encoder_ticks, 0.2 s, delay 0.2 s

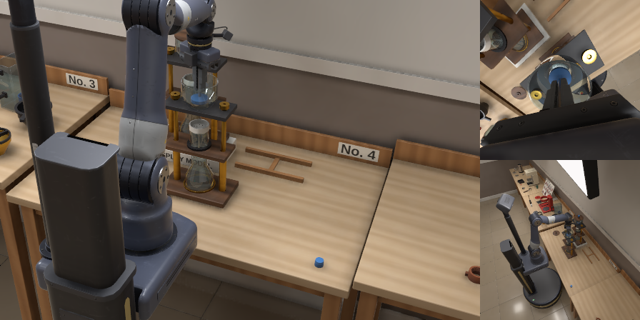R joints -4 19 83 0 77 -154, 475 32 1092, 1 0 -100, -37 -93 0, 7. Torso joints 512. Base. Camera -970 -592 1878, 79 27 -55, 35 -94 4
1999,2270,2998,2049,2921,296,7,512,0,0,2048

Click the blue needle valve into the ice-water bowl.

1998,2290,3036,2049,2862,297,0,512,0,0,2048
